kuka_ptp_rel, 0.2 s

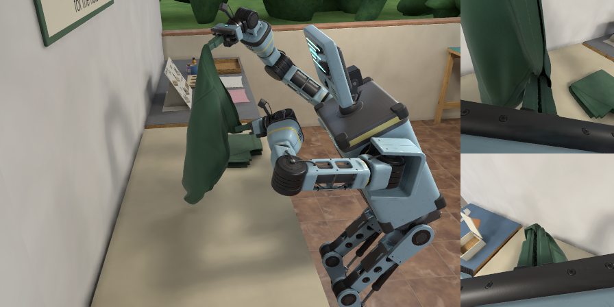R joints 152 24 -65 63 96 -67 8, 619 -85 1449, 69 63 -35, 67 -74 0, 3. L joints 124 16 -79 119 31 -77 67, 519 -86 1132, 82 -49 -31, -55 -82 -16, 2. Torso joints 380. Base. Camera 598 1358 1764, -3 -89 -46, -100 5 -3

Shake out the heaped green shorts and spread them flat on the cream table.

R: GRIP(1.2)
L: PTP_REL {A1 -0.11, A2 -0.35, A3 -0.09, A4 -0.47, A5 -0.19, A6 0.13, A7 -0.06}
L: GRIP(0.0)
